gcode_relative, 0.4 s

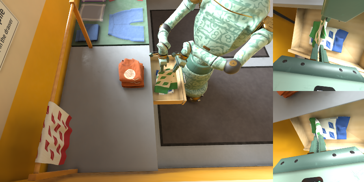R 516 -164 867, 23 25 -94, -71 -62 -34, 3. L 454 -90 865, 47 -5 -88, -70 -62 -34, 7. Base. Camera 1126 105 1896, -31 -27 -91, -64 77 -1

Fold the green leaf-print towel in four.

T1 G91 G1 X34.2 Y29.6 Z58.5 A-1.9 B1.9 C0.1 S0.0
T2 G91 G1 X35.0 Y29.3 Z56.3 A-1.9 B1.6 C-0.1 S7.1
